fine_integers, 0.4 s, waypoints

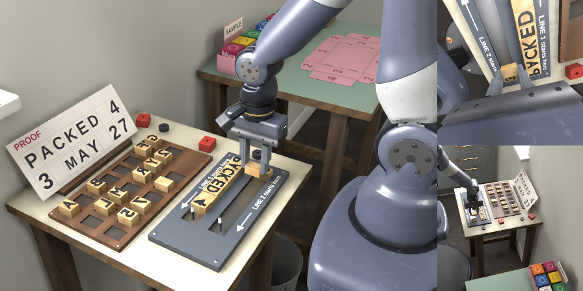R 343 -6 57, 0 0 -100, 100 -1 0, 33. Base. Camera 37 655 607, 42 -71 -57, -86 -50 -1
34310,-610,5659,22288,22130,31,3288,0,0,0

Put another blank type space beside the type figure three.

33477,-1094,3678,22226,22257,-59,2488,0,9,2
